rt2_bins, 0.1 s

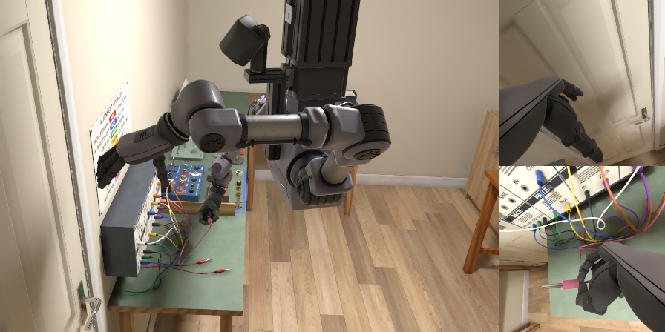R 225 -362 978, -2 91 -41, 67 -29 -68, 0, tips 13 36 108, 21 49 109, 5 45 63, -12 43 56, -27 39 52. L 503 367 1620, 13 -18 -98, -98 15 -16, 96, tips 15 12 123, 26 -105 124, 5 -106 125, -16 -106 122, -40 -102 103. Base. Camera 502 1241 2103, -23 -86 -47, -97 24 4

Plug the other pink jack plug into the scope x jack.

0 131 119 133 142 145 109 254 128 128 128 128 128 128 128 128 128 128 128 128 128 129 127 128 128 128 128 128 128 0 128 128 128 128 128 128 128 128 128 128 128 128 128 128 128 128 128 128
